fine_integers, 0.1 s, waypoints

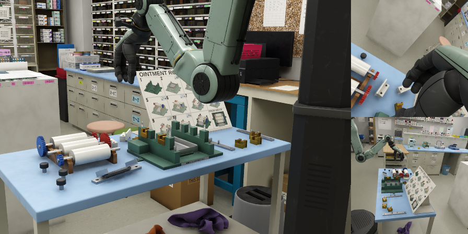R 507 -199 272, -1 1 -100, 83 -56 -2, 40, tips 20 27 149, 31 86 150, 8 86 150, -13 48 79. Base. Camera -135 867 420, 39 -89 -22, -92 -40 2
50723,-19942,27230,-27600,-14658,49,3991,1952,2678,14906,3066,8564,15008,835,8594,14991,-1329,4845,7926,0,0,0

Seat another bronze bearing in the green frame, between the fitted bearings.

51426,-22449,24926,-28927,-12276,7,4039,1966,2614,14921,3065,8606,15016,844,8545,14904,-1370,4844,7960,-1,0,6
